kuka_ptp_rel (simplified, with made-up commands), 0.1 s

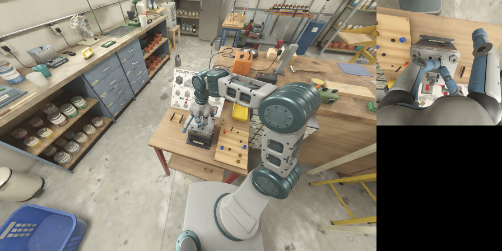R joints 40 -88 17 94 0 69 5, 450 186 203, 0 0 -100, 73 68 0, 3, tips 0 -10 157, 98 0 156, 0 12 157, -97 0 156. Torso joints 580. Base. Camera 13 175 748, 60 10 -80, 16 -99 0

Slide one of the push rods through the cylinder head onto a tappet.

PTP_REL {A1 0.05, A2 -0.05, A3 0.18, A4 0.22, A5 0.01, A6 -0.40, A7 0.00}
GRIP(0.0)
